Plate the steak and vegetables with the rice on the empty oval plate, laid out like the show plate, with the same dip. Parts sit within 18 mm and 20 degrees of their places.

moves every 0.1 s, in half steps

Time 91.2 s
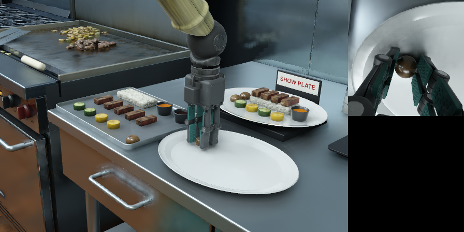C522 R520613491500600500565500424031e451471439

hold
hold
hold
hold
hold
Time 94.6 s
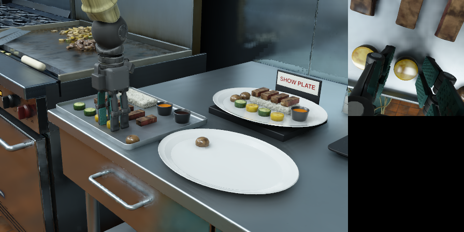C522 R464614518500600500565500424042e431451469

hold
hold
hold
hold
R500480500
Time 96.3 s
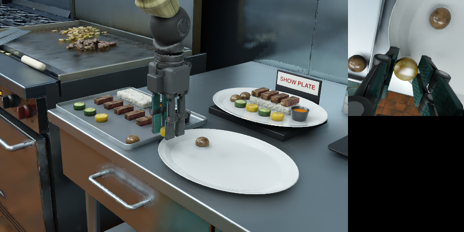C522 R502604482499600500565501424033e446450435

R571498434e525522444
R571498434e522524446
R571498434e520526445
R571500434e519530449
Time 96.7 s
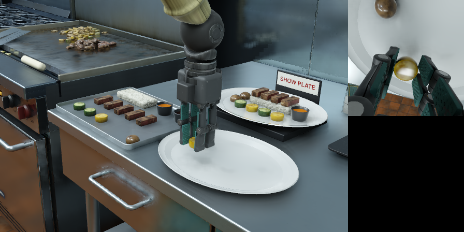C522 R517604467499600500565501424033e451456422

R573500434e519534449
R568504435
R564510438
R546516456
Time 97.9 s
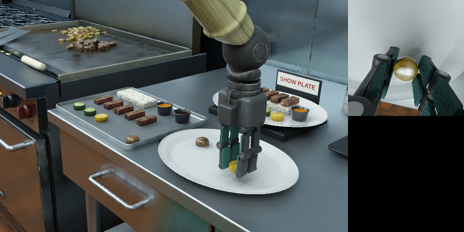C522 R535608450500600500565500424033e456468410

hold
R498498501
hold
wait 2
R498510501
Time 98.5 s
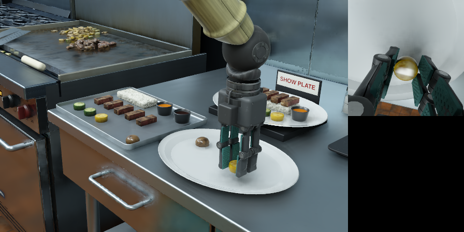C522 R535608450500600500565500424033e456468411

R495520503
R495524503
R499518502
R498512499
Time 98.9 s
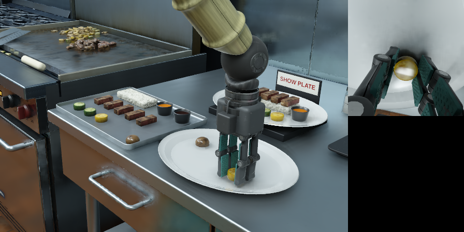C522 R534613451500600500565500424033e457472412

R498504499500500500507
hold
hold
hold
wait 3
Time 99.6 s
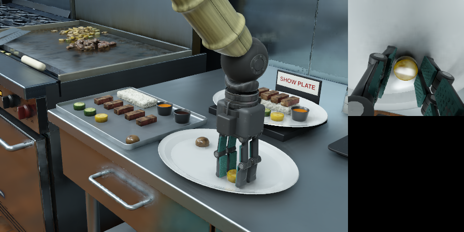C522 R534614450500600500565500424040e457472412

hold
R498496499
hold
hold
hold
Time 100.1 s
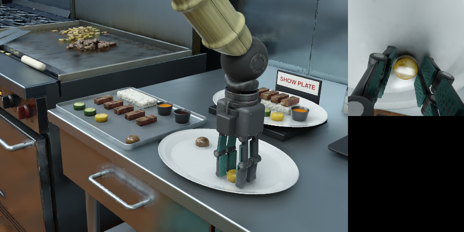C522 R534613450500600500565500424040e457472412

R498480501
R496460507500500500519
R486450529
R475452556500502500500
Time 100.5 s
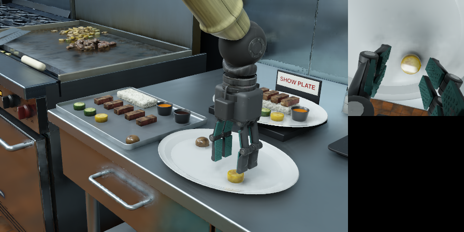C522 R533605454500600500565500424059e455466412

R467466578
R460482589e486480552
R459494593500502500500e487490559
R459498593500504500500e486496561
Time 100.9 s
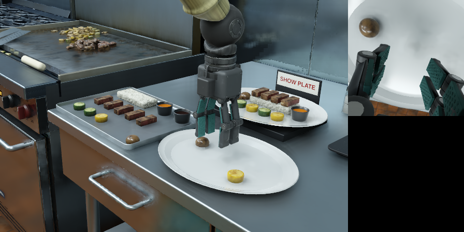C522 R525602474500600500564500423059e452461423

R459500593
R459500593500502500500
R459498595500504500500
R459498593
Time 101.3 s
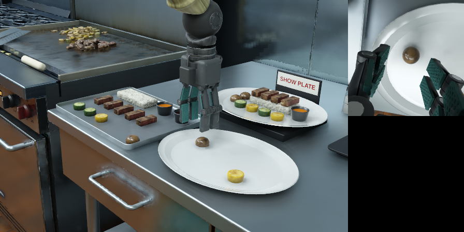C522 R517602494500600499562499421059e449461438

R459498593502502501500
R460498591502504501500
R460500591
R459500593500502500500
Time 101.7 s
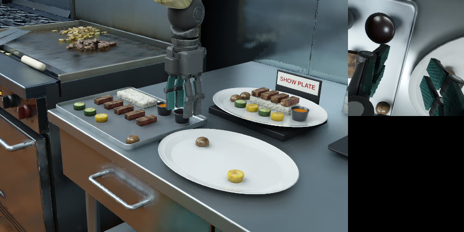C522 R508602515500600500560500420059e444463452

R459500593500502500500e476518560
R459498593e476516552
R460504589500502500500
R464510582
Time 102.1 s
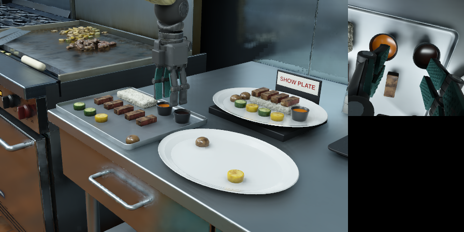C522 R500603535500600499559500419059e438467465

R471516565502502501500
R483520541
R494514517
R497504503
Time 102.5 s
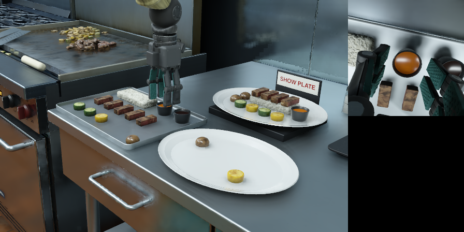C522 R497606543500600500558500419059e435472472

hold
hold
R500510500
R500524500
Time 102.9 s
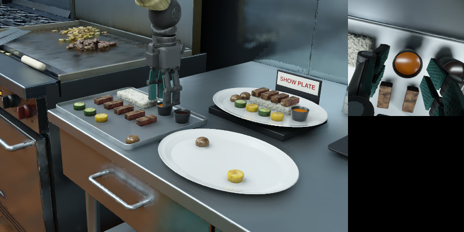C522 R497608543500600500558500419059e436473472

R499528498
R500520500
R500512500
hold
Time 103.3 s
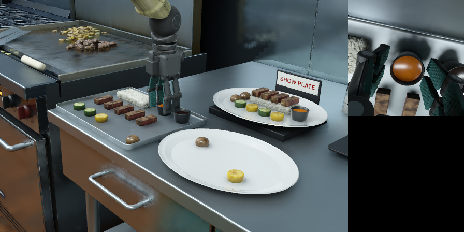C522 R497612542500600500558500419059e436477473

hold
R498500499500500500484
hold
hold
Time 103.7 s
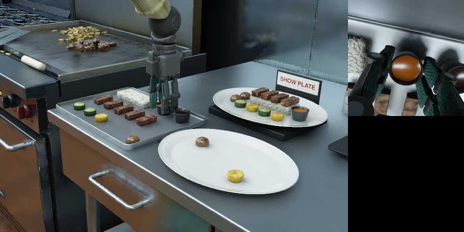C522 R497612542500600500558500419045e436477473

hold
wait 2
R500478500
R503458495
R514446477
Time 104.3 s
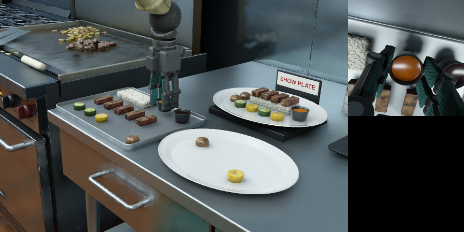C522 R497608542500600500558500419045e436473472

R524448457
R536462441500502500500
R541480430
R544492427
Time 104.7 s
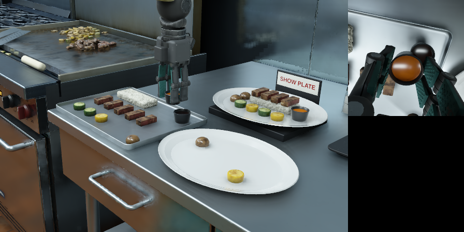C522 R504600530500600501557500418045e439465463

R544496427498502499500e526494449
R544500425
R544498425500502500500
R542498424500502500500
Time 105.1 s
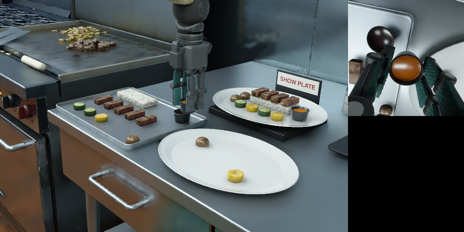C522 R514599513500600500556500417045e445464452

R542498426500502500500
R544498427500504500500
R544498427
R544500425498502499500
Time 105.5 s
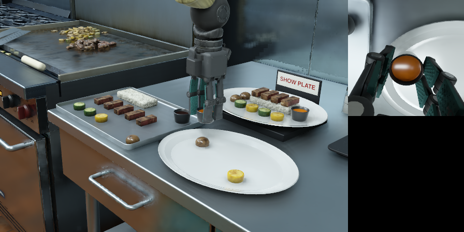C522 R523599496500600500555500416045e449464441

R544500427498504499500
R544498427
R544498425
R542498424500502500500e516512446
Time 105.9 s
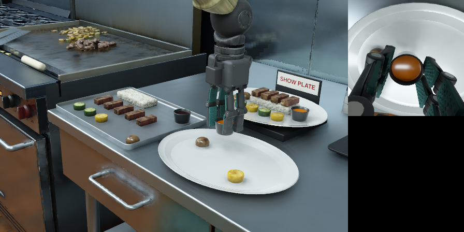C522 R533599479500600500553500415045e452466431

R542498426500504500500e515514450
R542500426e513516452
R542502426501502498500
R542506426
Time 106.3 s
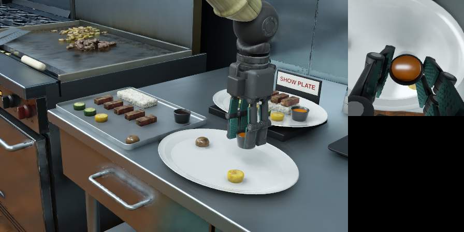C522 R542600463500600500551500414045e455470420

R540514432
R529524450
R519530468498502499500
R508520486
